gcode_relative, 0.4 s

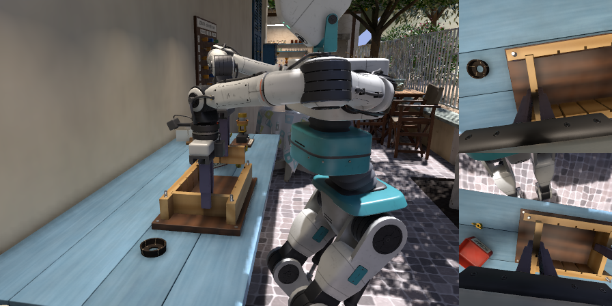R 381 -4 123, -1 0 -100, 37 93 -1, 15. L 466 213 54, 0 0 -100, -36 -93 0, 15. Base. Camera 559 1019 403, -18 -95 -26, -98 19 -1

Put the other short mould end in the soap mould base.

T1 G91 G1 X-0.4 Y0.0 Z-18.4 A0.0 B0.0 C0.0 S0.0
T2 G91 G1 X0.0 Y0.0 Z0.0 A0.0 B0.0 C0.0 S29.1
